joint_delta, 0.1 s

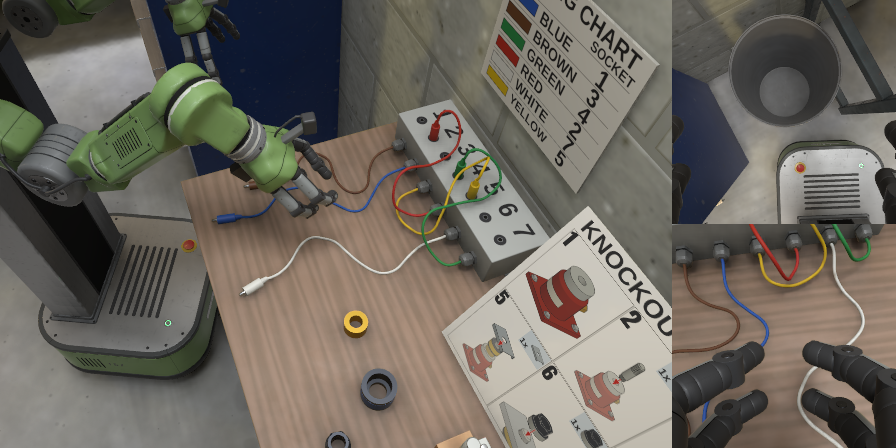R joints 9 -11 57 89 59 -124 114, 577 -211 109, 57 17 -80, 30 -95 1, 24, tips 19 -20 146, 18 20 146, -18 20 147, -18 -20 146. L joints -2 -47 40 133 130 134 -141, 328 188 8, 34 -1 -94, -6 -100 -1, 126, tips 18 74 147, 18 -74 147, -18 -74 147, -18 74 147. Torso joints 715. Camera 633 -720 777, -3 56 -83, 100 8 2

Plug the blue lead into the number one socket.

R481451601440562347609501i500501500m500500500r500500500
